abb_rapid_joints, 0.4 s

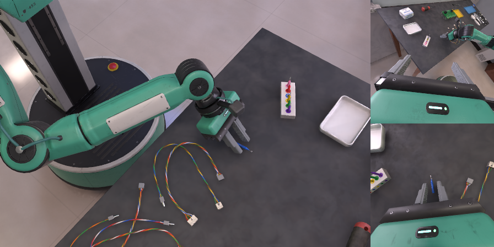R joints 58 14 -67 84 -151 79 55, 722 3 16, 57 7 -82, 11 -99 0, 26. L joints 32 64 -3 106 -76 80 -14, 569 391 271, 43 -66 -62, -71 -67 23, 110. Torso joints 575. Camera 934 -374 853, -36 35 -87, 77 64 -6
T_ROB_R: MoveAbsJ [58.3,13.6,-66.7,84.2,-151.4,78.9,55.2], vmax, fine, tool0;
T_ROB_R: g_MoveTo 25.7;
T_ROB_L: MoveAbsJ [31.8,64.5,-3.4,106.0,-76.2,80.4,-14.3], vmax, fine, tool0;
T_ROB_L: g_MoveTo 110.0;
Set_torso [575.0];

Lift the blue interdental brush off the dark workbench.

T_ROB_R: MoveAbsJ [58.3,13.6,-66.8,84.1,-151.4,78.8,55.2], vmax, fine, tool0;
T_ROB_R: g_MoveTo 0.0;
T_ROB_L: MoveAbsJ [32.0,64.4,-3.5,105.9,-76.2,80.5,-14.3], vmax, fine, tool0;
